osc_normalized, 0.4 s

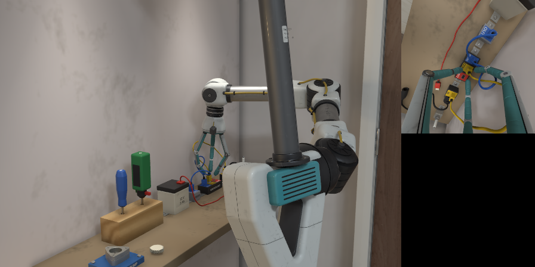R 680 -358 73, 9 3 -100, 95 29 10, 32, tips 0 -22 200, 20 13 200, -19 11 200. Base. Camera -611 755 590, 75 -62 -22, -64 -77 -2

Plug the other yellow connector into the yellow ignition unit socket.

[0.025, 0.012, 0.000, 0.000, 0.000, 0.000, 0.78, 0.000, 0.050, -0.013, -0.086, -0.071, -0.026, 0.063, -0.031, -0.018, 0.000, 0.000, 0.000]
